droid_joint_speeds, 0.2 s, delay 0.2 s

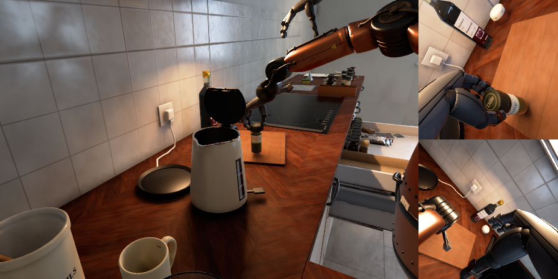R joints -20 11 -9 100 -35 39 26, 514 -168 419, 0 0 -100, 100 0 0, 81, tips 13 -10 103, 18 89 104, 3 90 105, -11 90 102. L joints -49 89 -61 58 55 36 -11, 625 -106 121, -11 6 -99, -97 19 12, 33, tips 13 -16 104, 18 -62 105, 3 -62 105, -11 -55 102. Torso joints 286. Camera 306 717 422, 49 -79 -37, -86 -52 -5

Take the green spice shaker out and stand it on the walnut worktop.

[0.00, 0.00, 0.00, 0.00, 0.00, 0.00, 0.00, 0.00, 0.000, 0.000, 0.000, 0.000, 0.000, 0.000, 0.000, 0.000, 0.000, 0.000, 0.000, 0.000, 0.03, 0.04, 0.02, -0.02, 0.01, -0.03, 0.00, 0.77, 0.000, 0.000, 0.000, 0.000, 0.000, 0.000, 0.000, 0.000, 0.000, 0.000, 0.000, 0.000, 0.000]
